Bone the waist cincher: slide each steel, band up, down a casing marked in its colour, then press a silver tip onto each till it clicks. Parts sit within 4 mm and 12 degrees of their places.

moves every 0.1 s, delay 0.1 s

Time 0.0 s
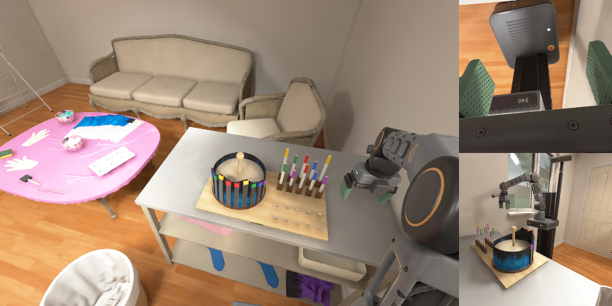C542 R597631343500600499599500484094e559548276

hold
B500500504
B501500516
B502500533
R499500501 B503500549
B503500560
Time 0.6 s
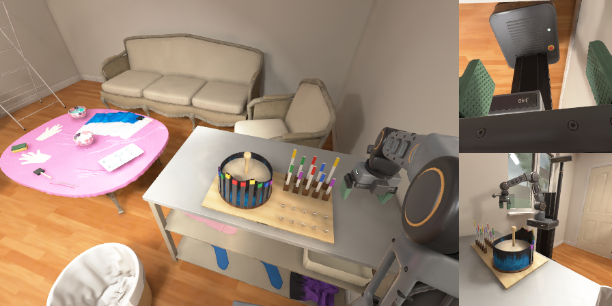C542 R597631343500600499599500484094e560548276

R499500500 B503500568
R499500500 B504500571
B504500571
B504500566
B503500558
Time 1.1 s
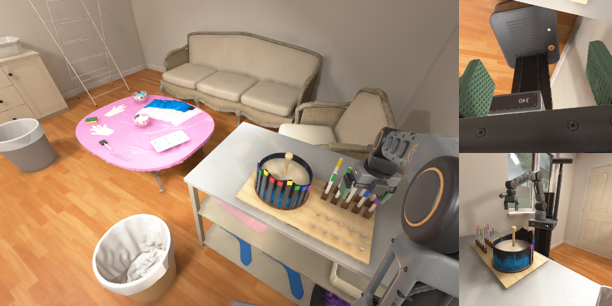C542 R597632344500600499599500484094e560548276

B503500546
B502500532
R501500499 B501500516
R502500499 B506500503
B520500498
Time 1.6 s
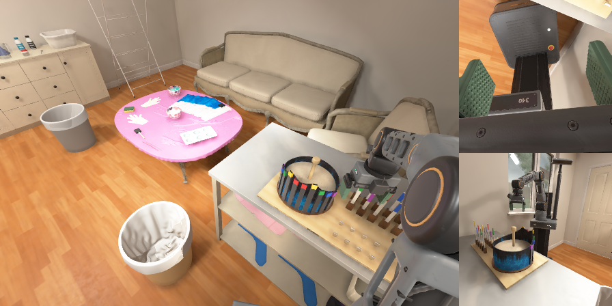C542 R597631344500600499599500484094e559548276

B536500499
B545500500
B543500500
B533500500
B517500500
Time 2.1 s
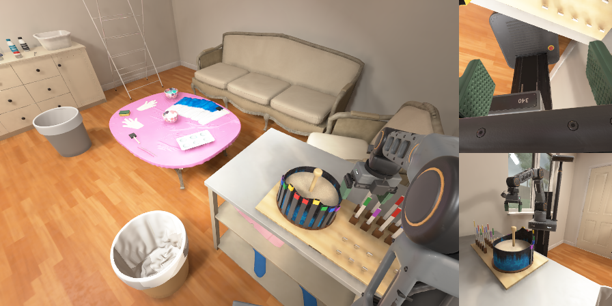C542 R597632343500600499599500484094e558548274

B506500495
B504500484
B508500468
R501501501 B512500453
B515499441
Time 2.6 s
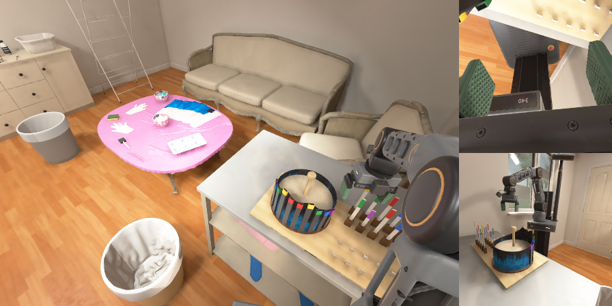C542 R597631343500600499599500484094e558548276

R501499499 B517499433
B519499428
R501500500 B520499427
B520499426
B519499428
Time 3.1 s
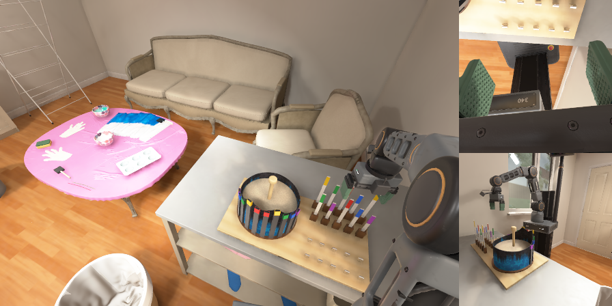C542 R597631343500600499599500484094e558548275

B517499434
B515499443
B512499455
R499500501 B509499468
B505500483
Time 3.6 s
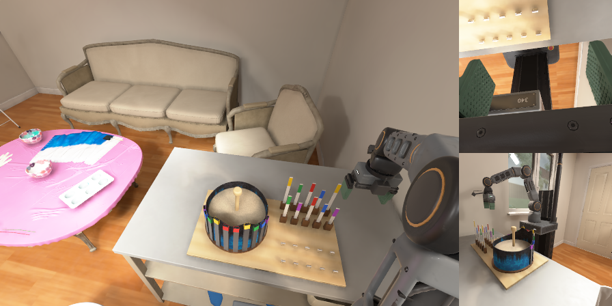C542 R597631343500600499599500484094e558548276

hold
R499500500
hold
R500500500
hold
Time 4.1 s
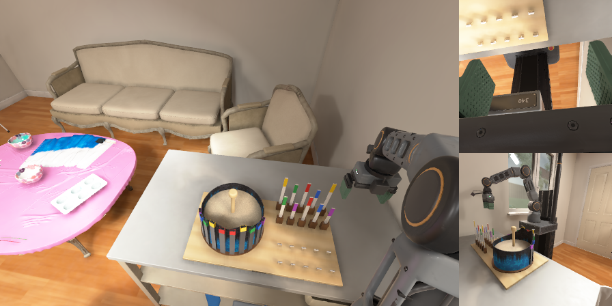C542 R597631344500600499599500484094e559548276

hold
R499496506499496500460
R498494513498490500460
R498498519496481500460
R498504523494472500460
R498507524493467499460
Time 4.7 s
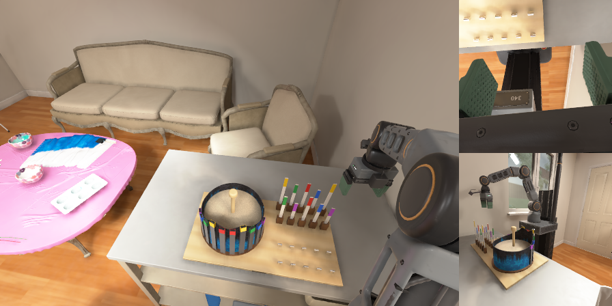C542 R597630348500600496600500499083e560549280

R498508523493465498460
R499508521494465497460
R499508521495465496464
R500507521495465495500
R500507522495465495500
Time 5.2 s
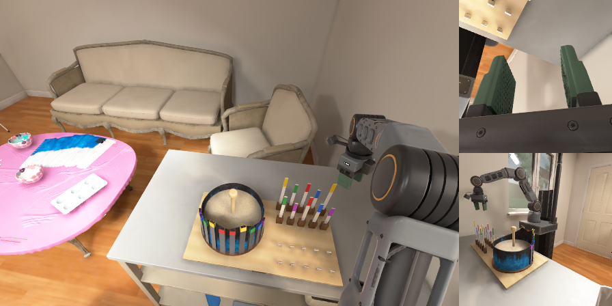C542 R596634360510599486581500558043e561557293

R499508523496465494500
R499509524497466493500
R499509524498469494500
R500510522499474495500
R500511515499484497500
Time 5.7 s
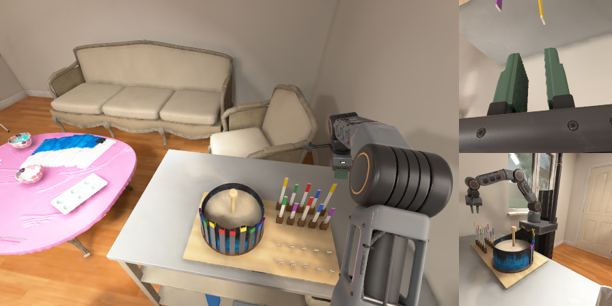C542 R596638373528596491531500595020e559562301

R499511508500493498500
R499507504
hold
R500500500500500500500
hold
R501501499
R503505495
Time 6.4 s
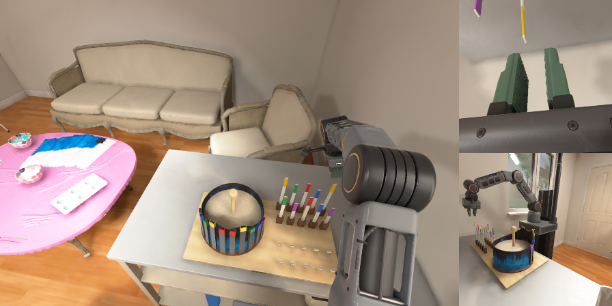C542 R596643377532594495516500599020e558565304

R505510491
R505512492
R503513494
R501518497
R501521499500500500480
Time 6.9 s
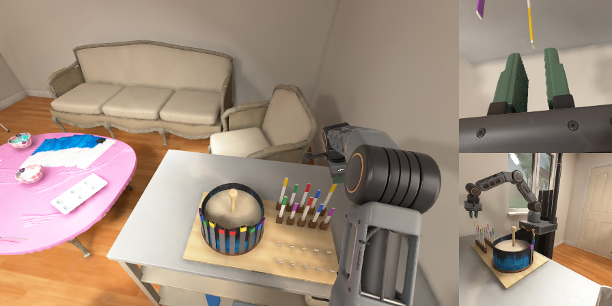C542 R597648374532595495516500599020e559565303

R501516500
R500508500
hold
R500501500
hold
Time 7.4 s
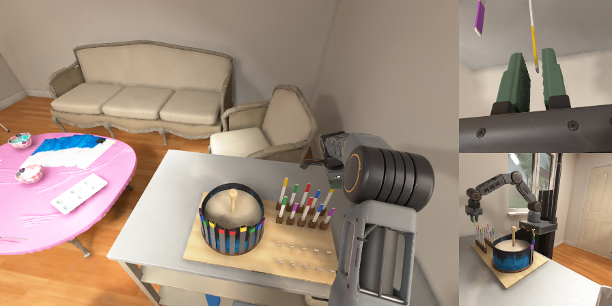C542 R597654374532595495516500599011e560567305

hold
hold
hold
R500489500
R500476500
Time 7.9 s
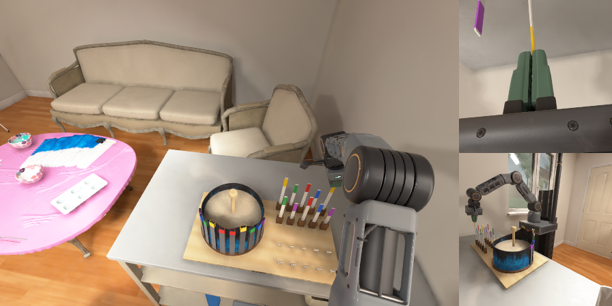C542 R598654374532595495516500599001e560567305

R499461500
R498452499500499500500
R496447496500497500500
R492447493500496500500
R486449489500495500500
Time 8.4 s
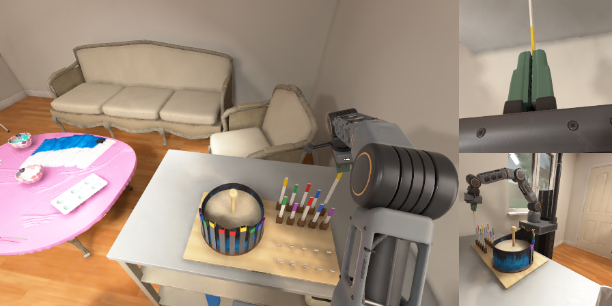C542 R596631373532595496513500599001e558560298

R481452485500495500500
R474457479500495500500
R469463475500495500500
R464470473500494500500
R461477472499494500500
